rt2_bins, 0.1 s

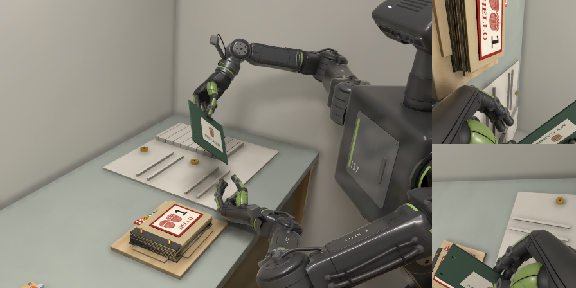R 365 -420 1065, 8 84 -54, 76 -40 -51, 0, tips 15 40 124, 24 53 125, 6 53 125, -10 43 56, -22 42 51. L 324 -251 944, 2 -92 39, -76 24 61, 18, tips 15 -30 125, 24 -63 126, 7 -63 126, -10 -40 66, -21 -39 60. Base. Camera 567 738 1528, -18 -89 -42, -98 17 7

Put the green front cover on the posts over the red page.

0 127 129 128 133 129 128 255 128 128 128 128 128 128 128 128 128 128 128 128 128 128 128 128 123 130 128 126 128 208 128 128 128 128 128 128 128 128 128 128 128 128 128 128 128 128 128 128
